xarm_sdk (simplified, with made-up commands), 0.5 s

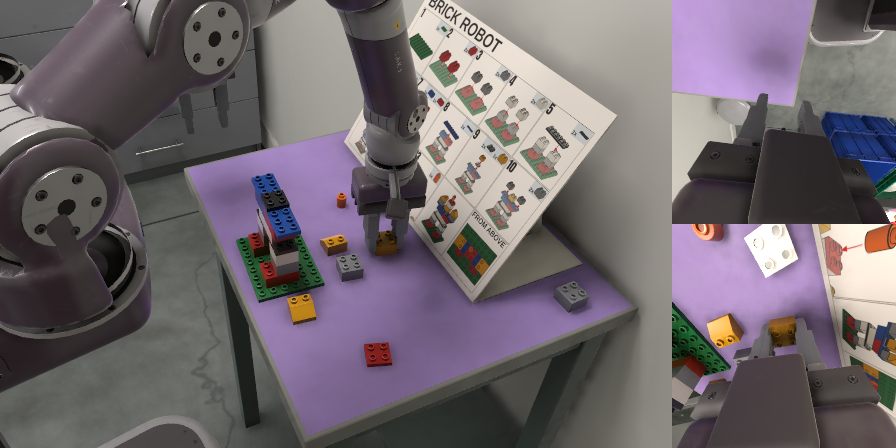R 486 -97 18, 0 0 -100, 93 -38 0, 30. L 339 168 134, 0 0 -100, -97 22 0, 41. Base. Camera 40 -610 649, 43 61 -67, 83 -56 2
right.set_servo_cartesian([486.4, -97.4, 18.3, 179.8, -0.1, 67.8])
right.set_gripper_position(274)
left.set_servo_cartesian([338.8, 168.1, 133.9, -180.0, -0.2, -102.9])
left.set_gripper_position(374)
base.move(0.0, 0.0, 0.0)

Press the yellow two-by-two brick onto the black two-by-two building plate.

right.set_servo_cartesian([476.9, -93.3, 72.1, 179.7, -0.2, 68.1])
right.set_gripper_position(0)
left.set_servo_cartesian([339.0, 168.1, 133.8, -180.0, -0.2, -102.9])
